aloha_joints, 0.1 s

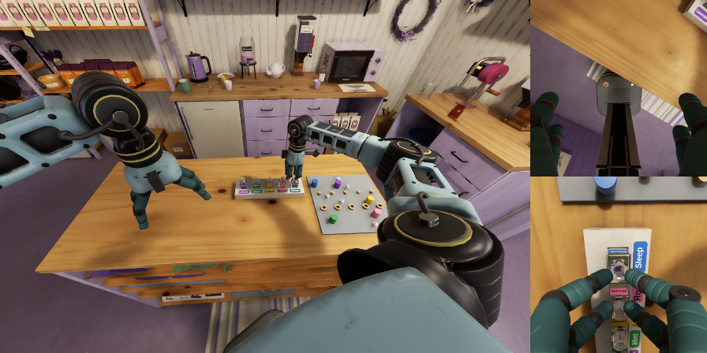R joints 55 65 -62 81 -100 85 44, 483 -412 100, -2 5 -100, -86 51 5, 10, tips 19 -13 131, 19 14 131, -19 13 131, -19 -13 131. L joints 104 18 -86 96 -76 97 -10, 409 8 313, 0 0 -100, 0 -100 0, 112, tips 19 66 131, 19 -66 131, -19 -66 131, -19 66 131. Torso joints 834. Head -33 47. Camera 112 -37 637, 57 -37 -73, -54 -84 0
[1.811, 0.312, -1.502, 1.679, -1.327, 1.690, -0.182, 1.00, 0.019, 0.066, 0.131, 0.019, -0.066, 0.131, -0.019, -0.066, 0.131, -0.019, 0.066, 0.131, 0.968, 1.129, -1.089, 1.417, -1.743, 1.475, 0.770, 0.09, 0.019, -0.013, 0.131, 0.019, 0.014, 0.131, -0.019, 0.013, 0.131, -0.019, -0.013, 0.131, 0.834, -0.575, 0.821]

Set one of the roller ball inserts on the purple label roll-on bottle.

[1.811, 0.312, -1.502, 1.680, -1.327, 1.690, -0.181, 1.00, 0.019, 0.066, 0.131, 0.019, -0.066, 0.131, -0.019, -0.066, 0.131, -0.019, 0.066, 0.131, 0.972, 1.176, -1.080, 1.471, -1.730, 1.489, 0.728, 0.23, 0.019, -0.022, 0.131, 0.019, 0.022, 0.131, -0.019, 0.022, 0.131, -0.019, -0.022, 0.131, 0.834, -0.574, 0.821]
